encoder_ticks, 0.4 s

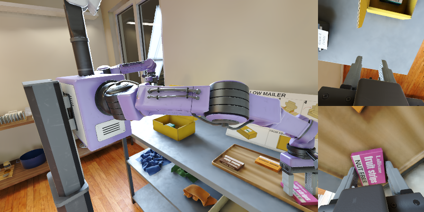R joints 103 71 45 61 -55 -82 -36, 447 -653 24, -12 -12 -99, 73 -69 0, 61. L joints 107 41 79 73 -38 -113 -24, 600 254 246, 0 -6 -100, -100 4 0, 38. Torso joints 745. Base. Camera -155 -670 469, 63 73 -27, 74 -67 -8
3215,2856,2565,2739,1427,1119,1633,61,3267,2512,2943,2876,1614,767,1773,38,745,0,0,2048

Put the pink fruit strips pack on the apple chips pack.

3210,2852,2563,2734,1430,1123,1631,56,3267,2512,2943,2876,1614,767,1773,38,745,0,0,2048
